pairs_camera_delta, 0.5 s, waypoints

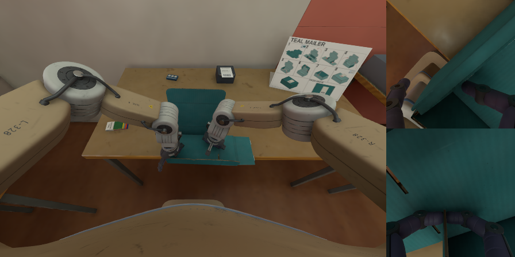R 94 82 717, 0 36 93, -89 -43 17, 0, tips 0 -17 124, 0 -1 127. L -99 141 649, -7 53 84, 69 -59 43, 79, tips 0 23 130, 0 -72 147. Base. Head 0 55. Camera 633, 0 -57 -82

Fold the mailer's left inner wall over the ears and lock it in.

R: position x=+5 y=+7 z=+12 rotation rx=+0.1 ry=-0.2 rz=+0.1 thumb thumb_x=+0 thumb_y=+4 thumb_z=+2 index index_x=+0 index_y=-10 index_z=-4 | L: position x=-9 y=-30 z=+26 rotation rx=+12.0 ry=+10.6 rz=+28.9 grip=-1 thumb thumb_x=+0 thumb_y=+0 thumb_z=+0 index index_x=+0 index_y=+1 index_z=+1 | base forward=+0 left=+0 turn_left=+0.0
